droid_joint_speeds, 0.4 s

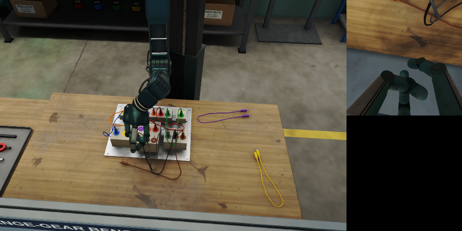R joints -26 3 119 -45 -106 -68, 472 84 1033, 55 11 -82, 2 99 14, 25, tips 0 30 106, 14 8 152, -14 8 152. Torso joints 825. Base. Camera 901 438 1866, -58 -27 -77, -42 91 0

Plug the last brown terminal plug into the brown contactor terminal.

[0.53, 0.38, -0.85, 0.11, -0.04, -1.00, 0.83, 0.000, 0.000, 0.000, 0.000, 0.000, 0.000, 0.000, 0.000, 0.000, 0.000, 0.000, 0.000, 0.000]
